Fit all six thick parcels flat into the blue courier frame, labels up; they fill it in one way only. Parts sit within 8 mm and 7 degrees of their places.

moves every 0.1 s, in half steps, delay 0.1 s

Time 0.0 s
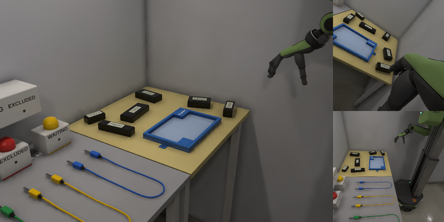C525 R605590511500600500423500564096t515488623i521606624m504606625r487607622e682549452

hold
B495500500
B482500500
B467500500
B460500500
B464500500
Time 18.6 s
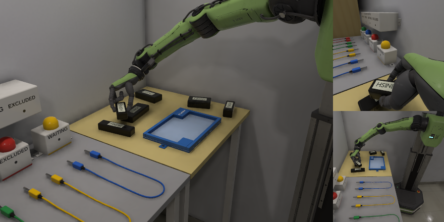C525 R462620511507583445404490474021t515522624i515571625m506545563r490543556e534544519

R569498463492464488500i501491498
R570498462491464489500t501512498i501489498
R573498462491464489500t501515497i501486497
R576498463490466488500t501516497
R578496462489466490500i502485497
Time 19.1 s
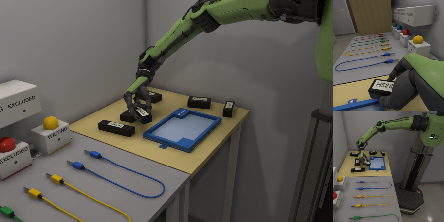C525 R479620502530578446415496447021t515522624i515570625m506545563r490543556e534539521

R576496463488464493500t501514497i502486497
R568496465489464498500t501512497i502487497
R556496469492468503500t501510498i501489498
R541496476496472505500t501509498i501491498
R529496482497476507500
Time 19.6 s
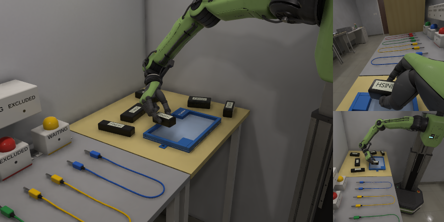C525 R500619492551572453438493422021t515522624i515570626m506545563r490543556e534536521

R520498487499482506500
R512500492499488503500
R505500497499494503500t501512498i502489498
Rt501513498i502488498
Ri501488497
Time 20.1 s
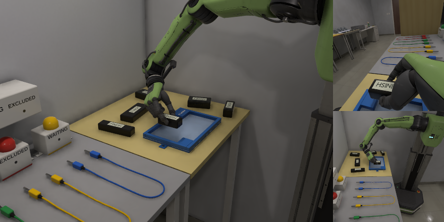C525 R504619490553574458448490415021t515522624i515570626m506545563r490543556e531533521

hold
Rt501511498i501489498
Rt501509498i502491498
R500504500i501492498
R502518499t501508498i501492498m500500501r500500501e500518500
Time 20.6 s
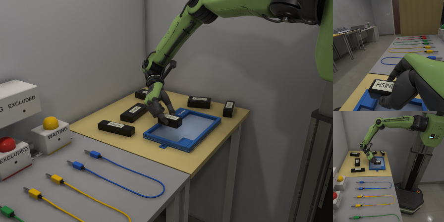C525 R504619490553574458448490415021t515522625i515570625m506545563r490543556e532533521

R500534500t501510498i501491498e500534500
R500546500t501514497i502487497e500544500
R498552501t501517496i502483496e500546500
R500548500t501518496m500500499e500546500
R500534500i502483496r500500499e497538499
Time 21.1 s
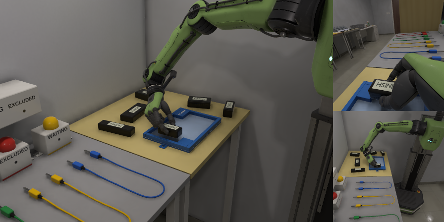C525 R504628490553574458448490415021t515522624i515570625m506545564r490543556e532542521

R497516499t502517496i502484496e497520499
hold
Rt502515497i502487497
Rt501514497
R502500499i501488497
Rt501511498i501491498
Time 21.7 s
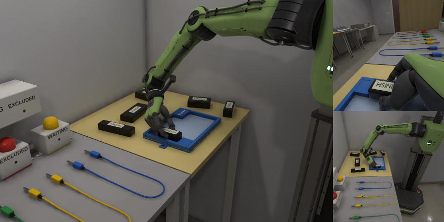C525 R504633490553574458448489415021t516522624i515570625m506545563r490543556e531547521

Rt500504499i500496499
R502498499499500498500t500499500i500501500
Rt500498500i500502500
Rt500497500i500503500
Rt500496500i500504500
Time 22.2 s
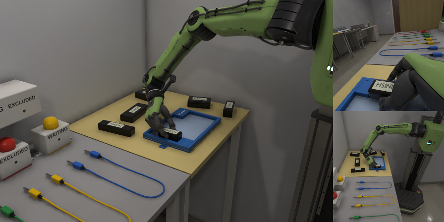C525 R504633490554573458448489415024t515520624i515572625m506545563r490543555e532547521

Rt500494500i500507500m500499505r500498504
Rt500496500m500498507r500497506
Rm500499508r500497507
R499492498m500500506r500499506e499490498
R499476498m500500504r500500504e499476498
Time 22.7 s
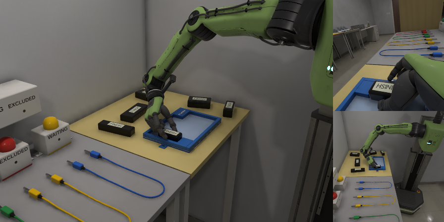C525 R504633490554573458448489415032t515514624i515579625m506543569r490540561e532547521

R500458500m500500503r500501503e497462499
R502448499e497454499
R502444499e497452499
R502448499e497454499
R502458499e500456500
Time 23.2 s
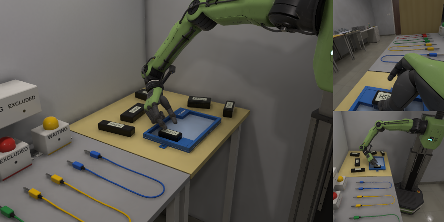C525 R503622490554573458448489415032t515514624i515579625m506543574r490541566e531537520

R503476498e503468501
hold
hold
hold
hold
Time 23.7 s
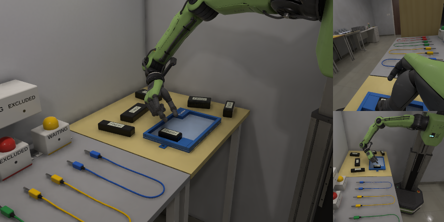C525 R504617490554573458448489415032t515514624i515579625m506543574r490541566e531530521

R500498500
R498498501502498503500t500499500i500501500
R494500502503496508500
R485500503503492512500
R477500505505490518500
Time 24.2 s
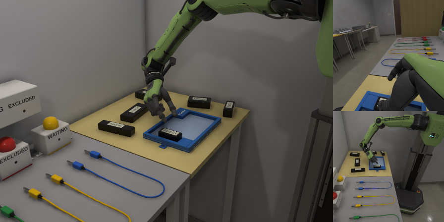C525 R503617490553574459449489415033t515514624i515579625m506543574r490541566e531530520

R463502509508490523500
R452504514511492528500
R442504516513494532500
R434506519516496532500
R429506520519500533500
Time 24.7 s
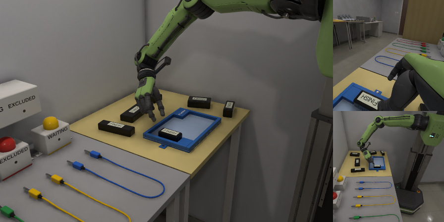C525 R492618493537588469459486410034t515513624i515580625m506543574r490541566e527528518

R429508520519502533500
R432508520517502534500
R433506522519504533500
R436506522519504533500
R438508521519506533500
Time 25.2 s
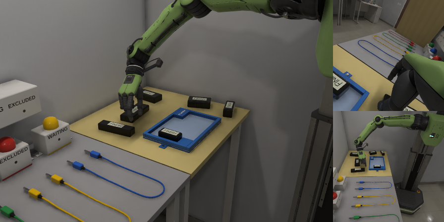C525 R474620499511598483462489408034t515513624i515580625m506543574r490541566e525527517

R441512519519506533500
R449514516521506532500
R463520509518506529500
R481528503517504522500
R493528500516500518500
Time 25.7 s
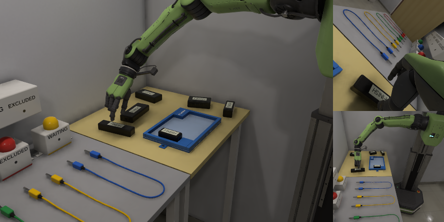C525 R457623505480598503460494409034t515513624i515580625m506543574r490541566e526529517

R499520498513498513500
R501512497509498506500
R500504500505498504500
R500500500
hold
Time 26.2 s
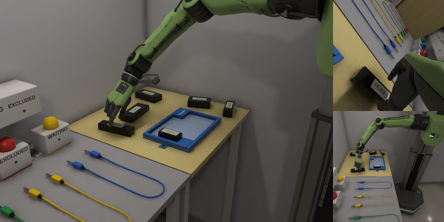C525 R456628505470595512461500408034t515513624i515580625m506543574r490541566e528531518

hold
R502506499500500504500
R503516498501502509500
R503522498501504513500
R504524500504504514500t500505500i500496500
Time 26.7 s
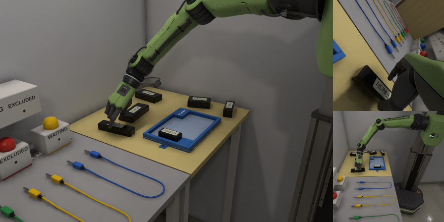C525 R456630505466593513460498408034t515513624i515580625m506543574r490541566e530533519

R502518499505502511500t500507500i500492500
R502512499504500507500t500506500i500495500
Rt500502500
Rt500504500i500495500
Ri500495500
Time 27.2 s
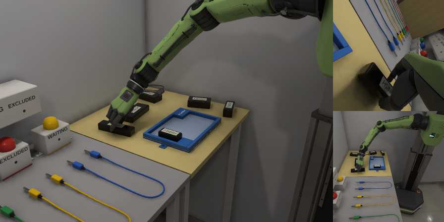C525 R456633505460590516459498409025t515519624i515574625m506543574r490541566e534538520

Rt500504500
Rt500504499i500496499
Rt501511498i501490498m500500497r500500497
Rt501517496i502484496
Rm500500497r500500497
Rt501517496i502483496m500500497r500500497
R499492498m500500497
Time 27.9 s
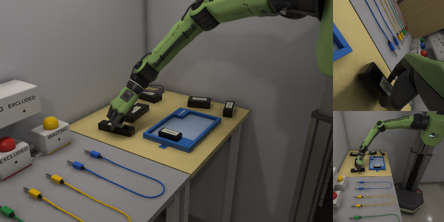C525 R456633505460590516459498409019t515523624i515570625m506543571r490541563e534538520

R499480498m500500497r500500497e497480499
R500466500m500500497r500501497e497464499
R502452499e496452500
R502442499t501515496i502485496m500500497r500501497e492444498
R502444499t501515497m500500497e494446499
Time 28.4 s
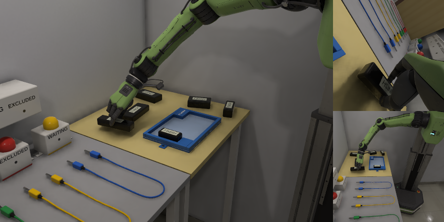C525 R456627505460590516460499408020t515523624i515570625m506543567r490542559e533531520

R504448500r500501498e497450499
R504452500m500501498e500454500
R504450500e500454500
R504450500e500454500
R503450498t501515497i501486497m500501500e497452499
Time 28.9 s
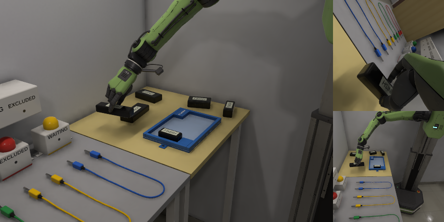C525 R456614505461591516460499408020t515522624i515570625m506544563r490543556e533518520

R503450498e497452499
R504450500e500454500
R503458501t501513497i502487497e503460501
R503472501t500512497i502488497e507472503
R502488499t500510498i502489498e504488502
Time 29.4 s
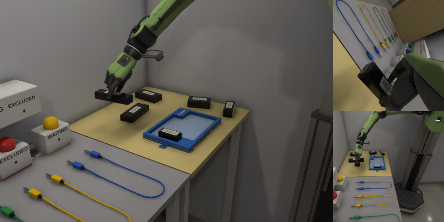C525 R456602505461591516460499408021t515523624i515570625m506545563r490543556e533506520

hold
Rt501513497i502488497
hold
R500498500
R502498499502500499500t501514497i501486497
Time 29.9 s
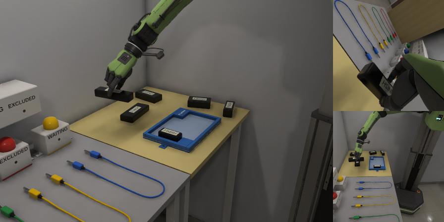C525 R456600505460590516460498409021t515522624i516570625m506545563r490543556e533505520

R503500498506504498500t501516496i501484496
R503500498511506495500t501517496i502483496
R507502496515510493500i502484496
R512506497518514491500t501516496
R519512497519522492500t501515497i502485497
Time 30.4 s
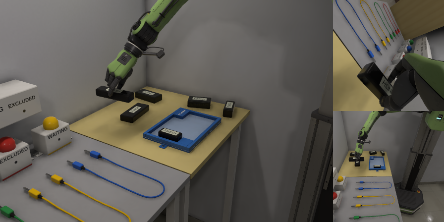C525 R457600505464590524456506411020t515523624i515570625m506545563r490543556e531501520

R528514496520528494500
R537518498514532496500t501514497i502486497
R542520499507534500500t501513497
R545520500502538503500t501512498i502488497
R548518500499538503500t500510498i501489497
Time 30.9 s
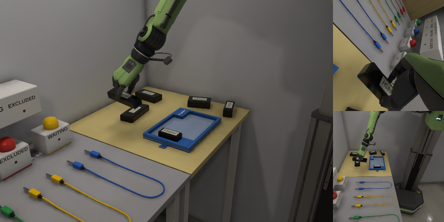C525 R464604505476587543438520424021t515523624i515570626m506545563r490543556e529497519

R549518502498538504500i501490497
R547520503496538505500t501511498i501490498
R547518503495538503500t501513497i502487497
R546518501495536503500t501516496i502484496
R546518501496536505500
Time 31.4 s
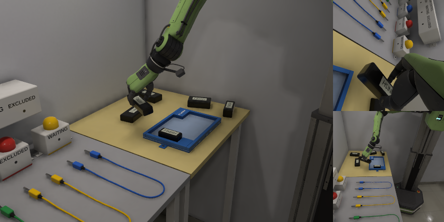C525 R479610506490587547413515454021t515522624i515570625m506545563r490543556e538504523

R544518502496538505500t501516496
R542516502496538505500
R539514501498538504500
R533512500499536506500
R529512500499536506500
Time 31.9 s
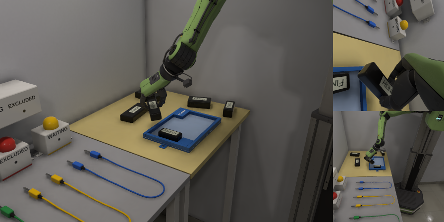C525 R490615507503589546402510486020t515523624i515570625m506545563r490543556e548514524

R524512501499538506500
R520512501500538507500
R516512502500538507500
R512510500500536507500
R507510500502534506500
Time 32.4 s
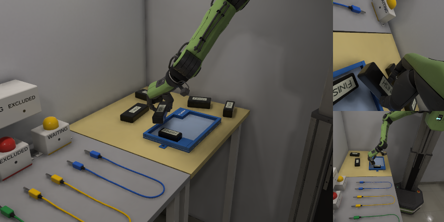C525 R497618507513590542402504520020t515523624i515570625m506545563r490543556e556524521

R503508501502534506500
R500506500502530506500
R500504500502524506500
R500504500502518503500
R500502500501512502500
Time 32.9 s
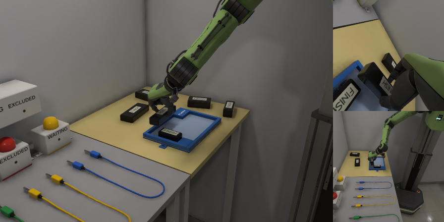C525 R498620507519591538412498547020t515523624i515570625m506545563r490543556e558533516

R500500500501506502500
hold
hold
R500504500500500500500
R500518500e500518500
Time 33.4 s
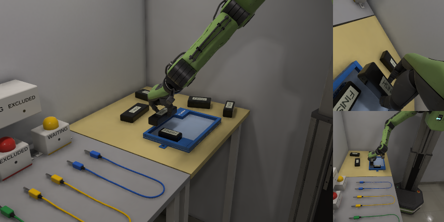C525 R498621507520590538415497552020t515523624i515570625m506545563r490543556e558535515

R500534500e500536500
R501544497e500546500
R501544497e500544500
R502534499e500536500
R500518500e500518500
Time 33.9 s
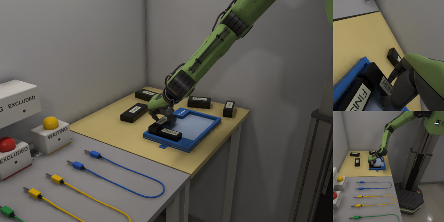C525 R498631507520590538415497552020t515523624i515570625m506545563r490543556e558544514

R500504500
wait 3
Rt500509498i501490498
R500498500t500502500i500498500
Rt500499500i500501500
Rt500498500i500503500
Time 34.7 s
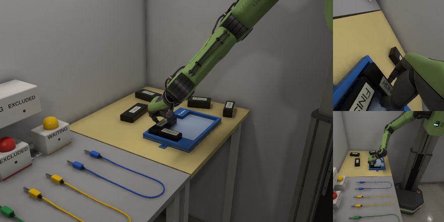C525 R498632507520590538415497552021t515522624i515571625m506545563r490543556e558546515

Rt500497500i500504500
Rt500494500i500506500m500499502r500499502
Rt500494500m500499505r500499505
R502498499i500504500m500498507r500499505
R502488499m500499507r500499506e500490500
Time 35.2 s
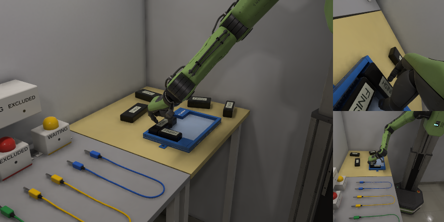C525 R498632507520590538415497552030t515516624i515577625m506544565r490542558e558546515

R500472500m500500506r500499505e500474500
R500458500r500499504e499460498
R500454500e500456500
R500458500m500500501e500458500
R500470500e500472500
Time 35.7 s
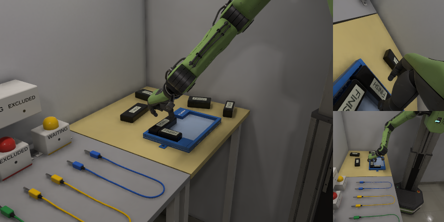C525 R498624507520590538415497552033t515514624i514579625m506544573r490540565e558538515

hold
hold
hold
R500500500
hold
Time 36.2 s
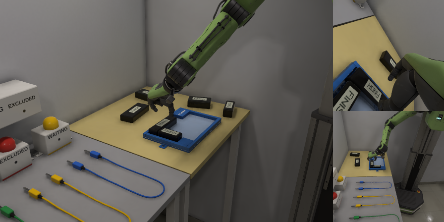C525 R498620507520590538415497552033t515514624i514579625m506544574r490540565e558535515

B501500502
B504500509
B510500521
R498500497 B516501535
R496500493 B522501548
B527501558
